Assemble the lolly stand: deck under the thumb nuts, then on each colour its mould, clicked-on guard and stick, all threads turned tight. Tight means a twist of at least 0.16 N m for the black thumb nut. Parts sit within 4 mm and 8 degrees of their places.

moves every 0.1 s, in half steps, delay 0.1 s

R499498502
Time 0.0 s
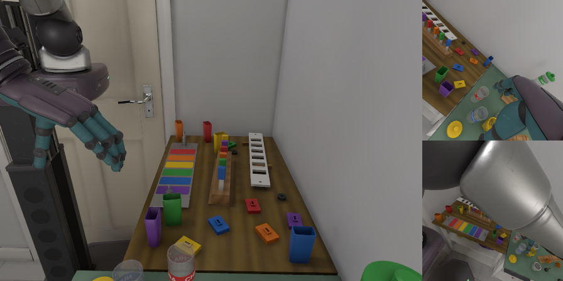C525 R449551342500600500599500512096t515488623i521606624m504606625r487607622l472604602e398449402

R499492502
R499478502e500482500
R501460502e500464500
R501446502e500450500
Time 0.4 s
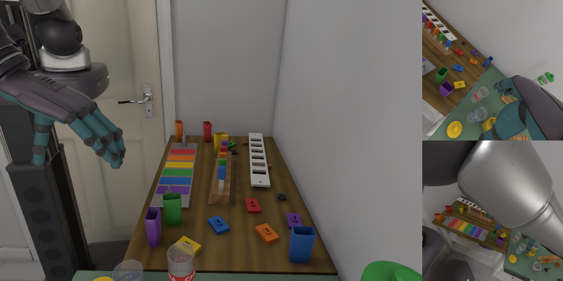C525 R449549342500600500599500512096t515488623i521606624m504606625r487607622l472604602e398448403

R499442502e501446502
R499444502e501448502
R499454502e501452498
R501472502e500466494
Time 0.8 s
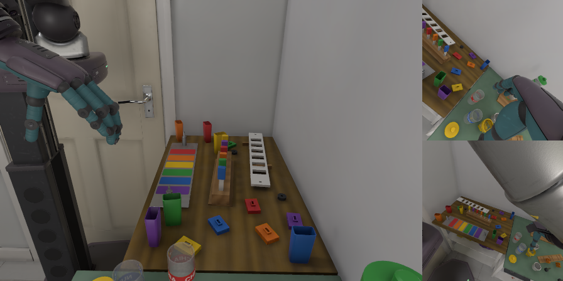C525 R449539342500600500599500512096t515488623i521606624m504606625r487607622l472604602e398439403

hold
R499498502
hold
hold
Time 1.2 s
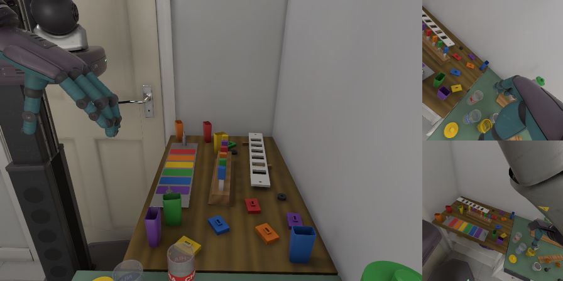C525 R449537342500600500599500512096t515488623i521606624m504606625r487607622l472604602e398435402

hold
hold
B505498492
B513494478
B519490467
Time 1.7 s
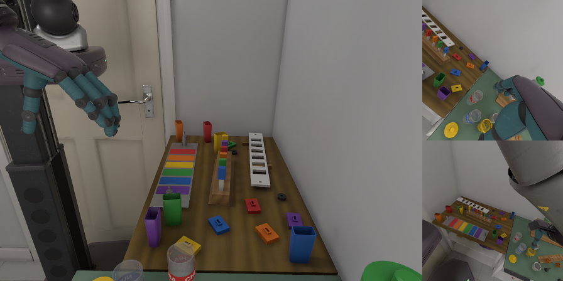C525 R448536340500600500599500510096t515488623i521606624m504606625r487607622l472604602e398434401

B518491470
B510495485
hold
hold
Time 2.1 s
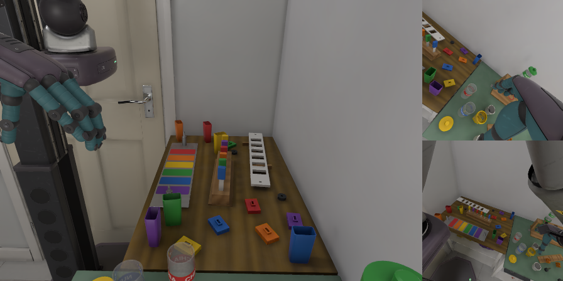C525 R448537332500600500600500503096t515488623i521606624m504606625r487607622l472604602e400435398

hold
hold
hold
hold
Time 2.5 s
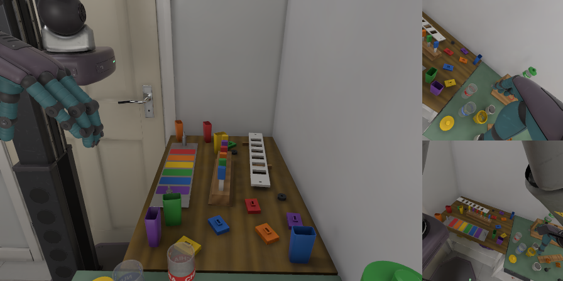C525 R446537333500600500600500504096t515488623i521606624m504606625r487607622l472604602e400435398

hold
hold
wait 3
Ri501500500r500492501l500499501
Ri502500500m501500500r500462496l502480507
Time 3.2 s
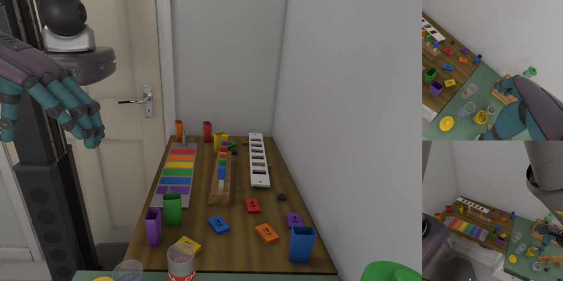C525 R447537333500600500600500504096t515488623i521606624m504606625r487607622l472604602e400434398

Rm502500500r502437471l505448498
Ri502500500m502500500r502447450l507438471
Rr502475452l505460452
Rl502487464
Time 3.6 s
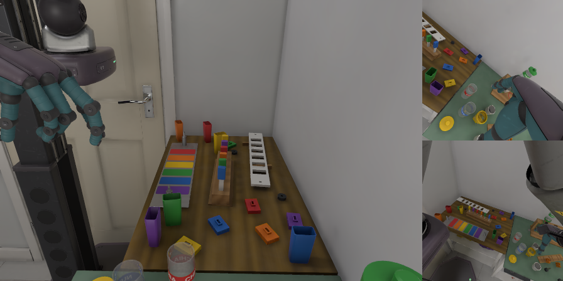C525 R447537333500600500600500504096t515488623i524605624m506606625r489540583l478542588e400434398

Rl500500483
Rr501500498
R507498512500502500500t500511501i500485501m500488500r501500498l500501497
R519500531499506503500t500512501r500500499
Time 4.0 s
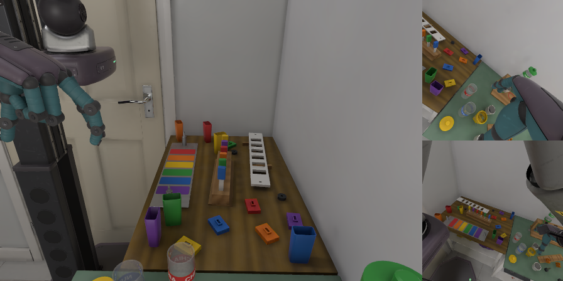C525 R447537333500600500600500504096t515488623i524605625m506606625r490540567l478538561e400434398

R539498562500510506500t500514501i500488500m500488500
R561498594499516509500t500512500i500489500m500488500
R574498619500520511500t500512500i500488500m500488500l501500500
R582500633500524511500t500512500i500488500m500488500
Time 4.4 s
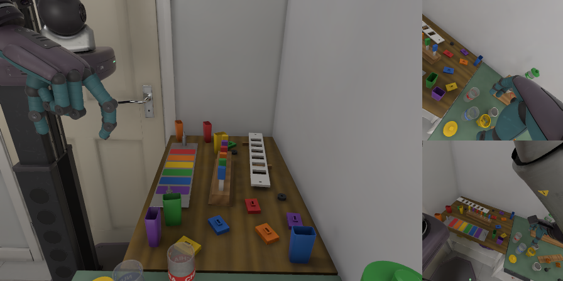C525 R454537345496600500600504496066t515506625i524585626m506588625r490540566l478539560e405427408

R585500636501526513500t500511500i500490500m500488500
R585500636500528511500t500510500i500495500m500495500
R585500636500528511500t500502500i500497500m500495500
R585500636501530508500t500502500m500497500
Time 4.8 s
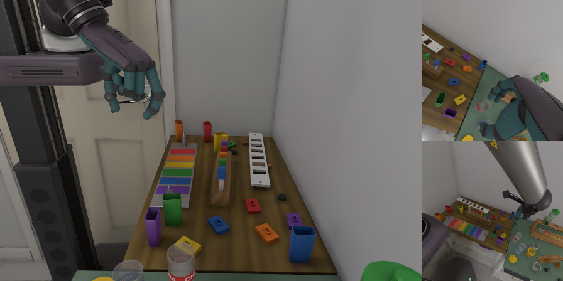C525 R467537366490599501598510482043t515518625i524574626m506576625r490540566l479539560e411421419

R581500630500528506500t500503499i500496499m500497499r500500499l500500499
R571500616499526503500t501515497i499492498m500492498r500500497l500500498
R562500603499524503500t500504500i500498500m500497500r500500499l500500499
R556500594498522501500t500497501i500503501m500501501r500500501l500500501
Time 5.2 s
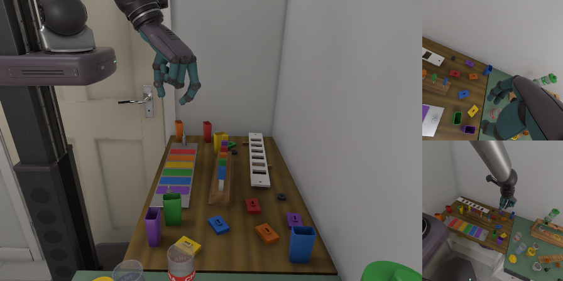C525 R483537391486599503592515464027t516527623i523568624m506570624r490540564l479539559e421417438

R554502588497522499500
R551504587497520499500
R551506587497520499500e542508585
R552510589494520496500e543514593
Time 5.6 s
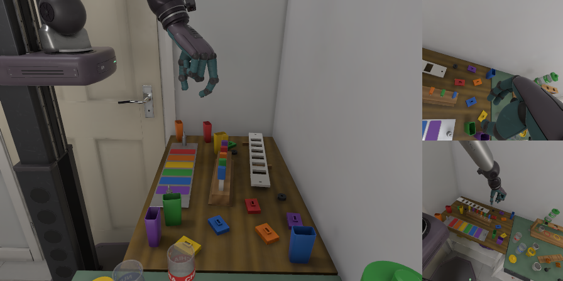C525 R492538405486599504587514453036t515521624i524572626m506573625r490540566l478539560e427417449

R555512592491520493500e542520608
R556524600485512489500e549534627
R562544609478496483500
R559566606474474478500
